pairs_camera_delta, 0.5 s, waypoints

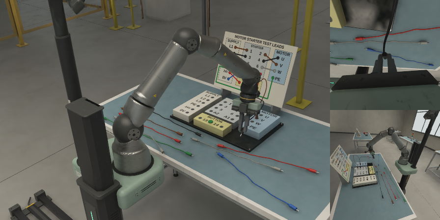R 331 78 1674, -10 97 24, 85 21 -49, 12. Base. Camera 1888, -7 -87 -49

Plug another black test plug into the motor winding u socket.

position x=+95 y=-66 z=+17 rotation rx=+19.8 ry=-13.1 rz=-17.4 grip=-12 | base forward=+0 left=+0 turn_left=+0.0
